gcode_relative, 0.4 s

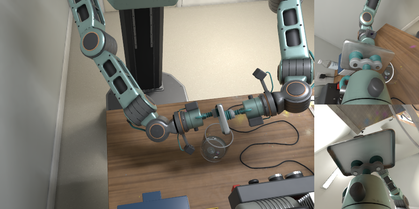R 673 156 208, 2 95 30, -51 27 -82, 0. L 689 153 205, -7 -92 -39, -56 37 -74, 0. Camera 1059 -88 790, -60 9 -80, 14 99 0

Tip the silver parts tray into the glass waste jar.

T1 G91 G1 X-13.4 Y-28.2 Z11.9 A-6.2 B-2.0 C3.1 S0.0
T2 G91 G1 X-13.4 Y-26.7 Z13.8 A-6.3 B-2.3 C2.7 S0.0
